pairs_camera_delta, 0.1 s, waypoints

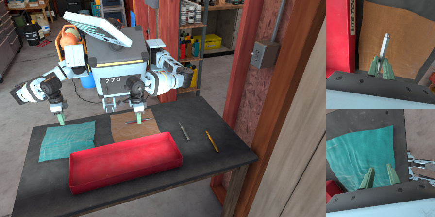R -527 61 1154, 0 82 57, -28 -55 79, 36. L -127 60 1143, 1 82 57, -29 -54 79, 14. Base. Camera 782, 0 -82 -57

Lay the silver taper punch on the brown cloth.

R: position x=+0 y=+0 z=+1 rotation rx=+0.3 ry=+0.6 rz=+0.3 | L: position x=-14 y=+35 z=-5 rotation rx=-0.7 ry=+0.9 rz=+1.1 grip=-14 | base forward=+0 left=+0 turn_left=+0.0
